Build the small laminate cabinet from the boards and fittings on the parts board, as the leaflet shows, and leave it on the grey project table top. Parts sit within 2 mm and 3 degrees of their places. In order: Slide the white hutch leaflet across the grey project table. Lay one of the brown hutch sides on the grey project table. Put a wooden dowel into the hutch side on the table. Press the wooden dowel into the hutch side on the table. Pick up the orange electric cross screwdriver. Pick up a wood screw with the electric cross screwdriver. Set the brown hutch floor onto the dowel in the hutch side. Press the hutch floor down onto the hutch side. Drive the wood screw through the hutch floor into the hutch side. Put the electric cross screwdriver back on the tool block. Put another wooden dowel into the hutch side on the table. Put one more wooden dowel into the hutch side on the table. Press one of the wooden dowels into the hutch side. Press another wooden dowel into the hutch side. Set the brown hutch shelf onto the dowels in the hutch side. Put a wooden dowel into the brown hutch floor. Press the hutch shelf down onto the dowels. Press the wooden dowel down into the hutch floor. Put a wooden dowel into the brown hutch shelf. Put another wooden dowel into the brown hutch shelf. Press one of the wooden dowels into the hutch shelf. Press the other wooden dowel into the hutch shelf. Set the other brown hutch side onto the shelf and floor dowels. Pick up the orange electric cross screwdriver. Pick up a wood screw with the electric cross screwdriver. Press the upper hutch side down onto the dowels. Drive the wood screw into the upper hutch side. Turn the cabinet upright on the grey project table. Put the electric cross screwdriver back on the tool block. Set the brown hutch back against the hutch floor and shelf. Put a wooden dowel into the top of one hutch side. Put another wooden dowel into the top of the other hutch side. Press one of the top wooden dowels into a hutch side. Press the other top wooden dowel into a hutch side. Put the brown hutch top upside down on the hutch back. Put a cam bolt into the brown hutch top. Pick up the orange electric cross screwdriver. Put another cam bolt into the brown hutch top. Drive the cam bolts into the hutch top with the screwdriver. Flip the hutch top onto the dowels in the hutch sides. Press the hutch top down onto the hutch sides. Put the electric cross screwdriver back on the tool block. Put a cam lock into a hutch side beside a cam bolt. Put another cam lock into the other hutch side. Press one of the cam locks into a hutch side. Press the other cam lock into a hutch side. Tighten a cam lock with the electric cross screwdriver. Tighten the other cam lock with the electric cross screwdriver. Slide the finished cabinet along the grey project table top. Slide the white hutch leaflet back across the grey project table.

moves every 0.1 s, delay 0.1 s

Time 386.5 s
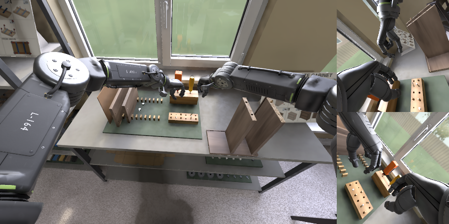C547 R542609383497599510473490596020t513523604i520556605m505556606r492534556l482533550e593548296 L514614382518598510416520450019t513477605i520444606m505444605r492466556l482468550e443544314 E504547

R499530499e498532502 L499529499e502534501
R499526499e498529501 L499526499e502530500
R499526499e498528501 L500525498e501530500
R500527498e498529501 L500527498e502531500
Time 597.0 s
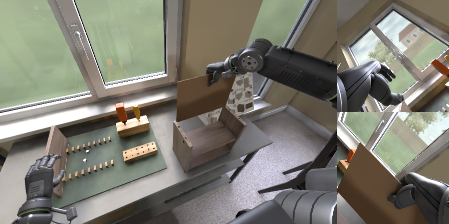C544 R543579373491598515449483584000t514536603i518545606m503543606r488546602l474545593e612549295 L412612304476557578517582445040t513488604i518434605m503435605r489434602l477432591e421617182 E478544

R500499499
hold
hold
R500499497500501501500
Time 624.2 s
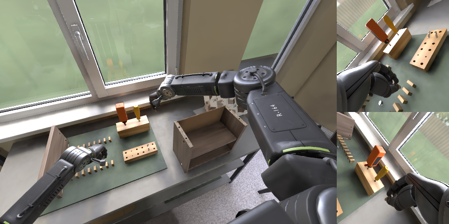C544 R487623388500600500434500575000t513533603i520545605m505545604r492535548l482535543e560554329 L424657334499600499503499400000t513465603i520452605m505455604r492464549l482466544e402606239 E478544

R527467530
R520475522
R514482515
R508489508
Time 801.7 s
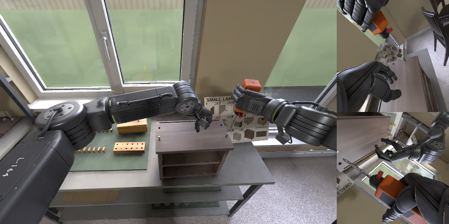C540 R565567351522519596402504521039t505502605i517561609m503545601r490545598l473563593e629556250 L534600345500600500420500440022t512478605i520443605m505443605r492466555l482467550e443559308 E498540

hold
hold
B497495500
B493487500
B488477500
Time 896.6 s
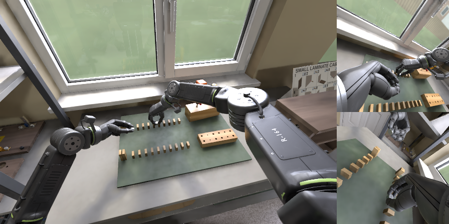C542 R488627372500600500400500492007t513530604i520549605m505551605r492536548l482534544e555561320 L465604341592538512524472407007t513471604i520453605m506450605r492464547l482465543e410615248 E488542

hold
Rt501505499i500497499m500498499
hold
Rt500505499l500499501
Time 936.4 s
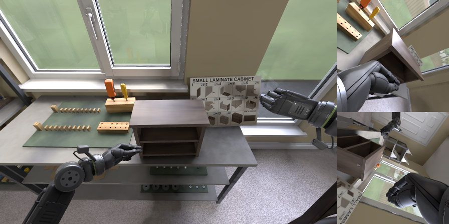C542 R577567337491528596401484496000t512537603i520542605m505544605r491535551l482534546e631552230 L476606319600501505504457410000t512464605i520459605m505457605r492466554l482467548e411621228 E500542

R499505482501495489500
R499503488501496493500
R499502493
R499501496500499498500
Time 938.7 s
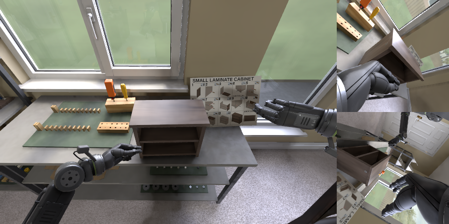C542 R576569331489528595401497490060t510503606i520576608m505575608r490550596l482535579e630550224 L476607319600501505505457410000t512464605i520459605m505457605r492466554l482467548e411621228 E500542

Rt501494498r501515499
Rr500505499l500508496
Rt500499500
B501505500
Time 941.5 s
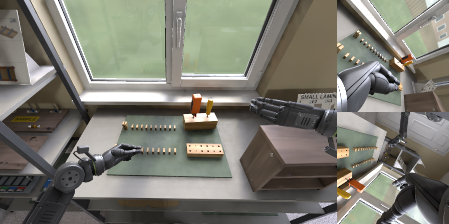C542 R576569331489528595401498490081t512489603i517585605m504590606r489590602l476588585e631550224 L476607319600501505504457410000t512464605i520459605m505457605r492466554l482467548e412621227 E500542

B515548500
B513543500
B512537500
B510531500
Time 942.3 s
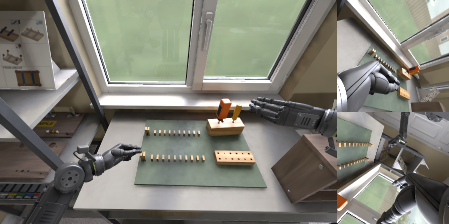C542 R576569331489529595401498490081t512489603i517585605m504590606r489590602l476588585e631550223 L476607319600501505504457410000t512464605i520459605m505457605r492466554l482467548e412621227 E500542

hold
hold
hold
hold
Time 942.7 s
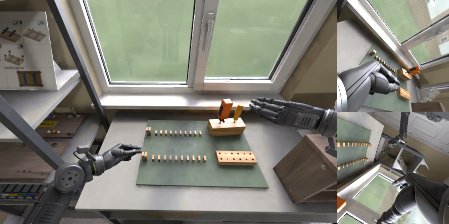C542 R576569331489528595401497490081t512489603i517585605m504590606r489590602l476588585e630550224 L476607319600501505505457410000t512464605i520459605m505457605r492466554l482467548e411621228 E500542

hold
hold
hold
hold
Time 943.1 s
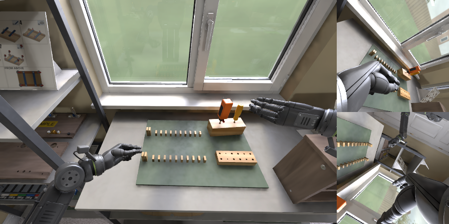C542 R576569331489528595401497490081t512489603i517585605m504590606r489590602l476588585e630550224 L476607319600501505504457410000t512464605i520459605m505457605r492466554l482467548e411621228 E500542

E492500
E472500
E450500
E442500
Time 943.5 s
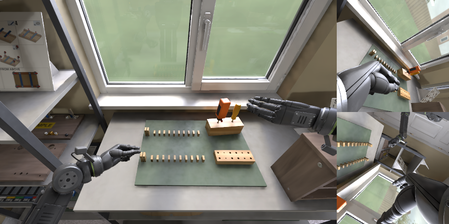C542 R573569333486528595401497486081t512489603i517585605m504590606r489590602l476588585e630550228 L473607319600501508507457410000t512464605i520459605m505457605r492466554l482467548e411621225 E498542

E455500
hold
hold
hold
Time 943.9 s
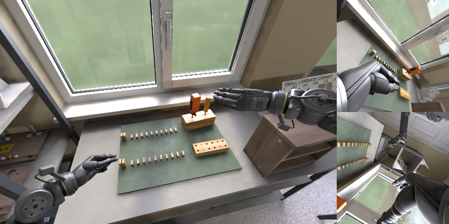C542 R551569346468528590406497467081t512489603i517585605m504590606r489590602l476588585e628550254 L456607311596501528525457413000t512464605i520459605m505457605r492466554l482467548e414621207 E487542

hold
hold
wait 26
R496517512t500503501i500499500m500497500r500497500l500498502
R493535526t500505502i500497500m500495500r500495500l500496502
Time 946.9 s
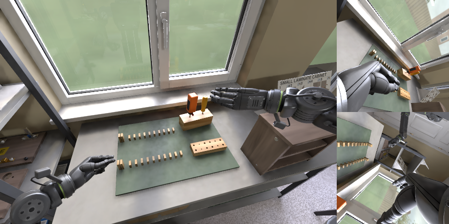C542 R549569346467528590406497466081t512489603i517585605m504590606r489590602l476588585e628550255 L455607310596501529526457414000t512464605i520459605m505457605r492466554l482467548e414621206 E486542

R490549537r500495500
R489554540500501499500t500505501i500501499m500496500r500495500l501496502
R489556540t500505500i501503498m500496499r500496500
R489556539m500496500
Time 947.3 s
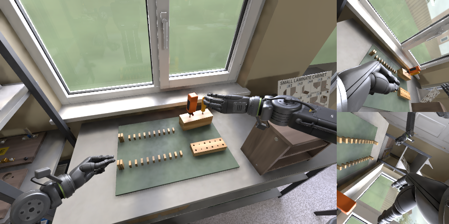C542 R546584358466528590406497466073t513496605i517579607m504584606r489583602l477581589e625554267 L455607310596501529526457414000t512464605i520459605m505457605r492466554l482467548e414621206 E486542

R490556539t500501500i500507498m500501500
R490556540500501499500t500506501i500503499m500499500
R489555541t500499500i500503499
R489554540t500499500i500502499
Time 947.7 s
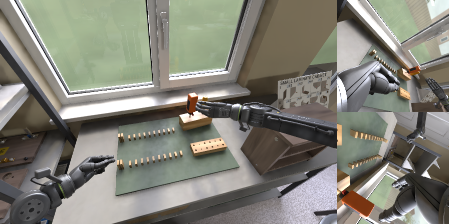C542 R543603372467529590406498466068t513500605i517580607m504582605r489582602l477581589e619561282 L455607310596501529526457414000t512464605i520459605m505457605r492466554l482467548e414621206 E486542

R490549536i500503498
R491543530i500503498
R494532523i500503498
R495523516500501499500i500503498
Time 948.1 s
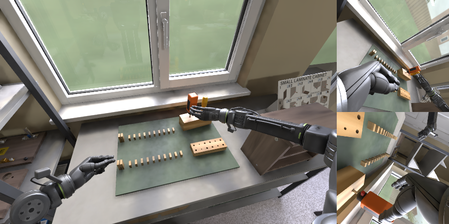C542 R540619384467529590406498466069t512498605i517579607m504581605r489582602l477581589e609571294 L455607310596501529526457414000t512464605i520459605m505457605r492466554l482467548e414621205 E486542

R497513509t500503500i500506498m500499500
R498507504t500508501i500504499m500497500
Rt500508501i500503499
Rt500506500i500501500
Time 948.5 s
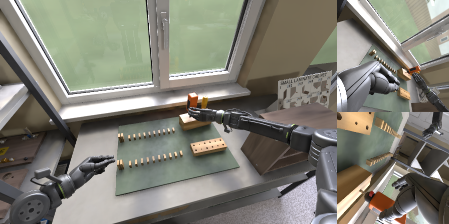C542 R539624388468529590406499467064t513503605i517580607m504579605r489582602l477581589e604575297 L455607310596501529526457414000t512464605i520459605m505457605r492466554l482467548e414621205 E486542

Rt500494499i501502499m500502500
Ri501503498
Ri500503498
R500499499i500503498
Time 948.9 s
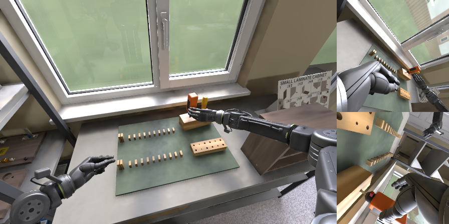C542 R539624388468529590406499467067t512500605i518579607m504580605r489582602l477581589e604575297 L455607310596501529526457414000t512464605i520459605m505457605r492466554l482467548e414621205 E486542

Ri500503498
Ri500503498
Rt500503500i500506498m500499500
Rt500508501i500504499m500498500
Rt500509500i500502499m500497500
Rt500496499i500506498m500501500
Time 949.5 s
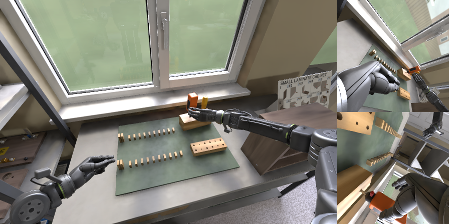C542 R539624388468529590406499467064t513503605i517581607m504579605r489582602l477581589e604575297 L455607310596501529526457414000t512464605i520459605m505457605r492466554l482467548e414621205 E486542

Rt500493499i500502498
Ri501503498
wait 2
Ri500503498
Ri500505498
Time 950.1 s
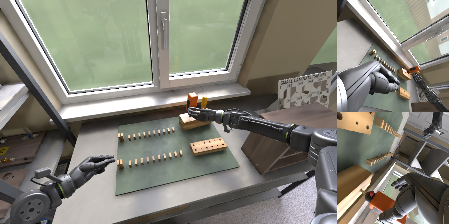C542 R539624388468529590406499467069t512498604i518579607m504580605r489582602l477581589e604575297 L455607310596501529526457414000t512464605i520459605m505457605r492466554l482467548e414621205 E486542

Rt500505501m500499500
Rt500510501i500503499m500497500
hold
Rt500495499i500506498m500501500
Ri500502498
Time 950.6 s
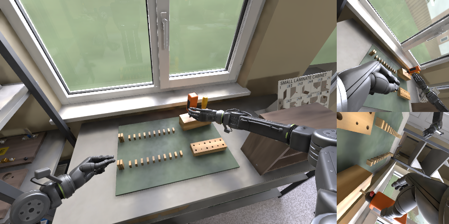C542 R539624388468529590406499467059t513507605i517579607m504578605r489582602l477581589e604575297 L455607310596501529526457414000t512464605i520459605m505457605r492466554l482467548e414621205 E486542

Ri500500499
Rt500497500i500501499
Ri500500499
hold
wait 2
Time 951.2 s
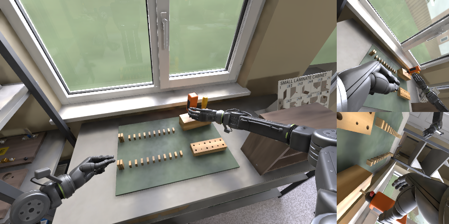C542 R539624388468529590406499467070t512498605i517580605m504580605r489582602l477581589e604575297 L455607310596501529526457414000t512464605i520459605m505457605r492466554l482467548e414621205 E486542

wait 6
R496499510499501500500
R492499521
R488500531499502500500
R487500533
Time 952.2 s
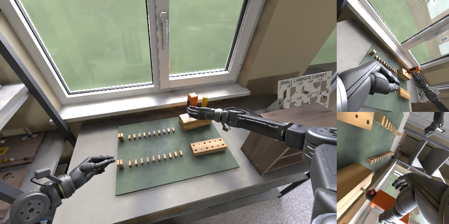C542 R538624392469530590405498467070t512498605i517580605m504580605r489582602l477581589e602576300 L455607310596501529526457414000t512464605i520459605m505457605r492466554l482467548e414621206 E486542

R488500529
R491499524500501499500
R493499520
R494499517
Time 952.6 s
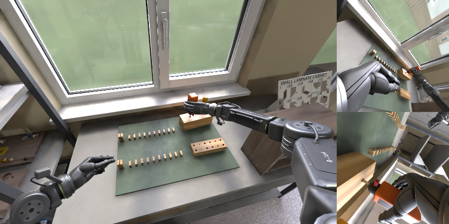C542 R535625402470530590405499468070t512498605i517580605m504580605r489582602l477581589e592577306 L455607310596501529526457414000t512464605i520459605m505457605r492466554l482467548e414621205 E486542

R496500511
hold
hold
Rl499501500
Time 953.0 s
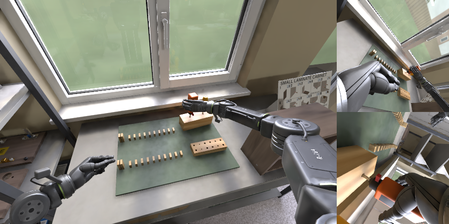C542 R533625405470530590405499469070t512498605i517580605m504580605r489582602l477581589e587578310 L455607310596501529526457414000t512464605i520459605m505457605r492466554l482467548e414621205 E486542

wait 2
Rt500504500i500494500m500495500r500495500
Rl500501500
Rt500504500i500494500m500495500r500495500
Rt500504500i500494500m500495500r500495500
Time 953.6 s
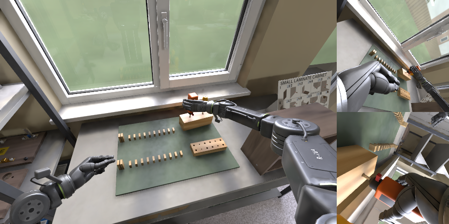C542 R533625406470530591405499469063t513501605i517576605m504576605r489578602l477583589e587578310 L455607310596501529526457414000t512464605i520459605m505457605r492466554l482467548e414621205 E486542

Rt500504500i500494500m500495500r500495500
Rt500504500i500494500m500495500r500495500
Rt500504500i500494500m500495500r500495500
Rt500504500i500495500m500495500r500495500
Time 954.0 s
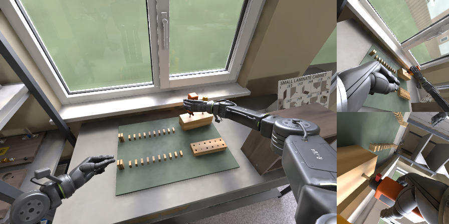C542 R533625406470530591405499469052t513505605i517569605m504571605r489572602l477582589e587578310 L455607310596501529526457414000t512464605i520459605m505457605r492466554l482467548e414621205 E486542

Rt500504500i500495500m500495500r500495500
Rt500504500i500501500m499495500r500495500
Rt500504500m499495500r500495500
Rt500504500m500495500r500495500
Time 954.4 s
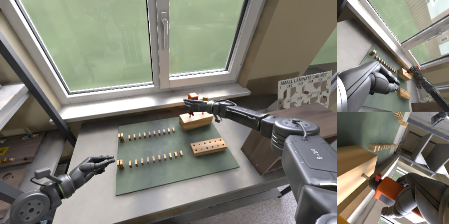C542 R533625406470530591405499469042t513510605i517566605m504564605r489566602l477582589e587578310 L455607310596501529526457414000t512464605i520459605m505457605r492466554l482467548e414621205 E486542

Rt500504500m500495500r500495500
Rt500504500m501500500r500495500
Rt500500499m500499500r500497500l500499500
Rt501508499i500496500m500497499r500499500
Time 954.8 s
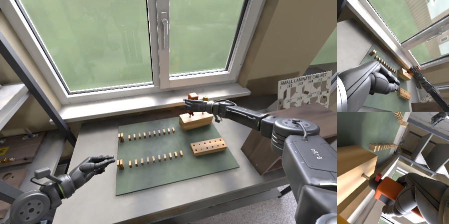C542 R533625406470530591405499469038t513513605i517567605m503562606r490561602l477582589e587578310 L455607310596501529526457414000t512464605i520459605m505457605r492466554l482467548e414621205 E486542

Rt501516497i500491499m500494498r500498499l500499501
Rt501522496i500489499m500493498r500497499l499498501
Rt501520495l499499500
Rt502521495i500490498m500492498l499500500
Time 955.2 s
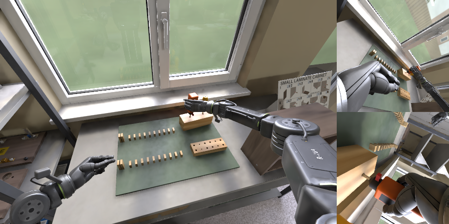C542 R533625406470530591405500469034t513516604i518564605m503560605r489560602l477579590e587578310 L455607310596501529526457414000t512464605i520459605m505457605r492466554l482467548e414621205 E486542

Rl500497501
Ri500489498l500494502
hold
hold
R500491499t502526492i499486497m501491497r500496499l500499500
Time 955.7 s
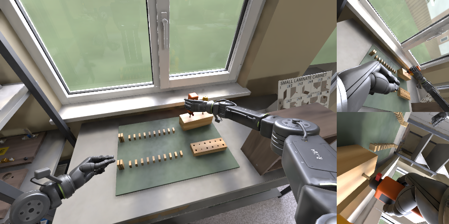C542 R533625406470530591405500469033t513516604i518564605m503560605r489560602l477575591e587578310 L455607310596501529526457414000t512464605i520459605m505457605r492466554l482467548e414621205 E486542

R500482499t505542481i499477493m501486495r501494499
R500473499t507550471i499471490m501483494r501492498l500499500
R500468497i500472490m500487495l500496501
R499464497t506546470i501472490m500490497r500495499l500496501e510476501
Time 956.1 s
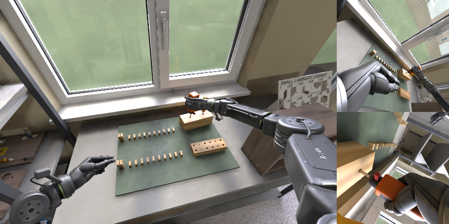C543 R533621406470530591405500469021t514522604i516560604m504552603r490555601l477575591e589575309 L455607310596501529526457414000t512464605i520459605m505457605r492466554l482467548e414621205 E486542

R499461497
R500459498
R499460498498500501500r500496499
R499471498
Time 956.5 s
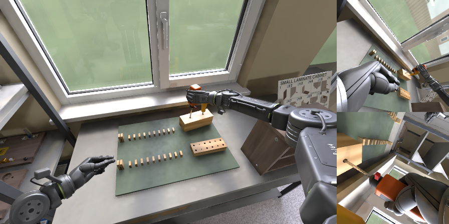C542 R533609405470530591405500469020t514523604i514559603m503551603r490553601l477571592e593568309 L455607310596501529526457414000t512464605i520459605m505457605r492466554l482467548e414621205 E486542

Rt504545470i503472490l500498500
hold
hold
R500498499
